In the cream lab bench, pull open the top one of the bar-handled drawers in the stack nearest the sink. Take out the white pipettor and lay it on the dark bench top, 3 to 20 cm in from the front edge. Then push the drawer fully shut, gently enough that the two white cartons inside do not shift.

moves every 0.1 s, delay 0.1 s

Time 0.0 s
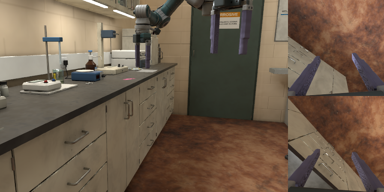C511 R501527528500600500549500413080e525468578 L554508406500600500549500413080e610448404

hold
R500501500 L500501500
R500504500e500504500 L500504500e500504500
R500507500e500508500 L500507500e500508500
R500511500e500512500 L500511500e500512500
R500514500e500515500 L500514500e500515500
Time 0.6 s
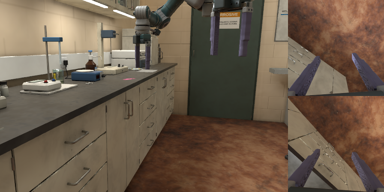C511 R501528528500600500549500413080e525469578 L554509406500600500549500413080e610449404

R500519500e500519500 L500519500e500519500
R500522500e500522500 L500522500e500522500
R500525500e500523500 L500525500e500523500
R500528500e501524499 L500528500e500525501
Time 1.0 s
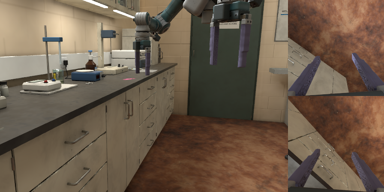C511 R501536528500600500549500413080e525477578 L554517406500600500549500413080e610457404

R500527500e501524499 L500527500e500524501
R500524500e501523500 L500524500e500523500
R500521500e500522500 L500521500e500521500
R500521500e500521500 L500521500e500521500
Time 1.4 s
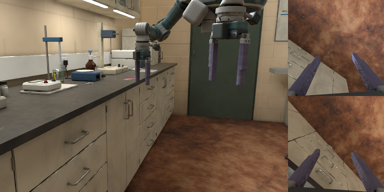C511 R501546528500600500549500413080e525486578 L554527406500600500549500413080e610466404

R500521500e500521500 L500521500e500521500
R500522500e500521500 L500522500e500522500
R500521500e500521500 L500521500e500521500
R500520500e499521500 L500521500e500521500
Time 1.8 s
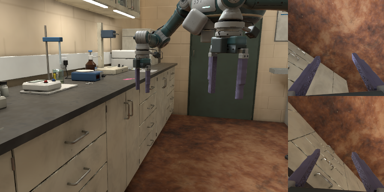C511 R501554528500600500549500413080e525495578 L554535406500600500549500413080e610475404

R500522500e500522500 L500522500e500522500
R500522500e500522500 L500522500e500522500
R500522500e500522500 L500522500e500522500
R500521500e499521500 L500521500e500521500
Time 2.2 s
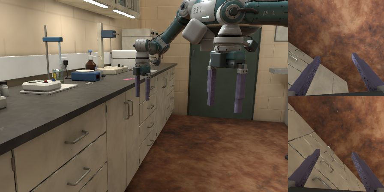C511 R501563528500600500549500413080e525503578 L554544406500600500549500413080e610483404

R500521500e500522500 L500521500e500522500
R500521500e500522500 L500521500e500521500
R500521500e500522500 L500521500e500522500
R500523500e500522500 L500523500e500522500
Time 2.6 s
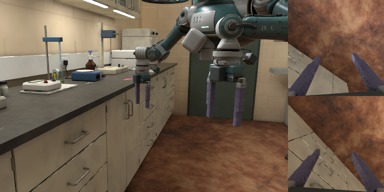C511 R501572528500600500549500413080e525512578 L554553406500600500549500413080e609492404

R500523500e500522500 L500523500e500522500
R500522500e500522500 L500522500e500522500
R500520500e500522500 L500520500e500522500
R500522500e500522500 L500522500e500522500
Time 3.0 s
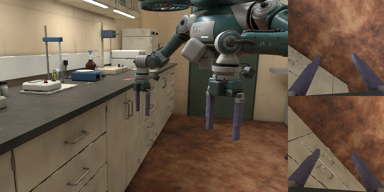C511 R501580528500600500549500413080e525521578 L554561406500600500549500413080e609501404

R500522500e500522500 L500522500e500522500
R500522500e500522500 L500522500e500522500
R500522500e500522500 L500522500e500522500
R500521500e500522500 L500521500e500522500
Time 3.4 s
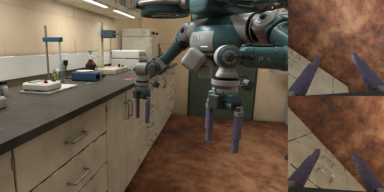C511 R501589528500600500549500413080e525530578 L554570406500600500549500413080e610510404

R500523500e500522500 L500523500e500522500
R500522500e500522500 L500522500e500522500
R500523500e500522500 L500523500e500522500
R500521500e500522500 L500520500e500521500
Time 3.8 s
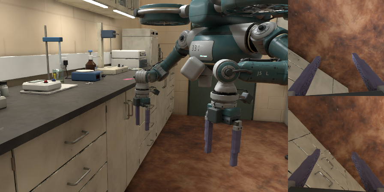C511 R501599528500600500549500413080e525538578 L554580406500600500549500413080e610519404

R500521500e500522500 L500521500e500521500
R500521500e500522500 L500521500e500522500
R500522500e500522500 L500522500e500522500
R500521500e499521500 L500521500e500522500
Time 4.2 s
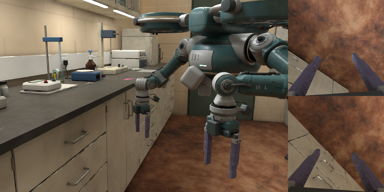C511 R501607528500600500549500413080e525547578 L554588406500600500549500413080e610527404

R500519500e499521501 L500519500e500521500
R500516500e498520501 L500516500e500520499
R500512500e499516500 L500513500e500515499
R500508500e500510500 L500508500e500509500
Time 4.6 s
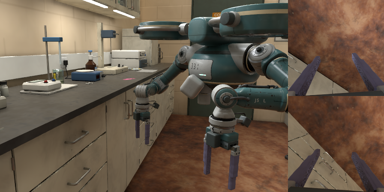C511 R501614528500600500549500413080e525556578 L554595406500600500549500413080e610536404

L500504500
hold
R500501500
hold
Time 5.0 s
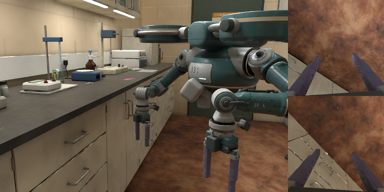C511 R501617528500600500549500413080e525558578 L554598406500600500549500413080e610538404

hold
R492497497500495505460
R482493494501490511460
R471489491502484518460
R464487488502481523500
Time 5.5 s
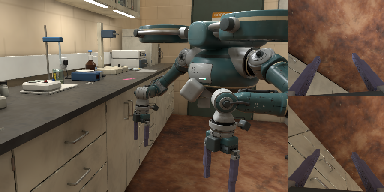C511 R499616527496600500552502415080e524558578 L554598406500600500549500413080e610538404

R459485486502478526460
R457485486502478527464
R456485485502478527500
R457486484502478527500
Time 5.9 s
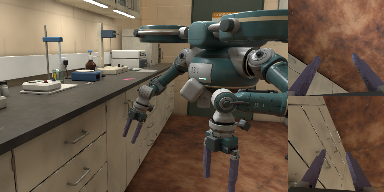C511 R485611522465594498569524432050e522556577 L554598406500600500549500413080e610538404

R457486484502478527500
R457486484503478527500
R457486484503479527500
R456487483502479527500
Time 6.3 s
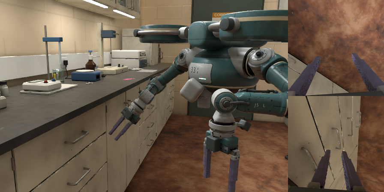C511 R467605516436575486572553455028e521555578 L554598406500600500549500413080e610538404

R456488482502479528500
R458489483503480527500
R466491486503483522500
R474494490502487517500
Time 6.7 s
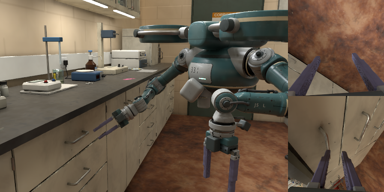C511 R448600508418545465554582480028e521556577 L554598406500600500549500413080e610538404

R486497495501493509500
hold
hold
hold
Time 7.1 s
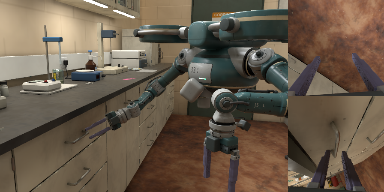C511 R441598506417534455543589488028e521558574 L554598406500600500549500413080e610538404

hold
R493503495
R486506491
R482507488499500501500
R482508488
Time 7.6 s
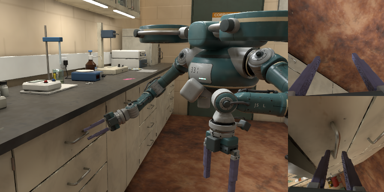C511 R439599504417534456543589487028e520559571 L554598406500600500549500413080e610538404

R485507490
R488505492
R493503496
hold
